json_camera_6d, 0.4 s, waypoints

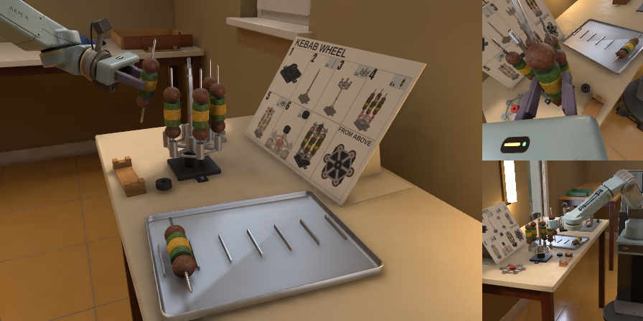R -201 -154 760, 90 40 -16, -33 43 -84, 32. Base. Camera 390, 1 -91 -42
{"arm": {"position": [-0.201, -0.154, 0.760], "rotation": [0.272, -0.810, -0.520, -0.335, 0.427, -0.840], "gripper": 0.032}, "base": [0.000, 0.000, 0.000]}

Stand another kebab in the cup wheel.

{"arm": {"position": [-0.149, -0.171, 0.825], "rotation": [0.039, -0.903, -0.427, -0.176, 0.414, -0.893], "gripper": 0.000}, "base": [-0.001, 0.000, 0.000]}
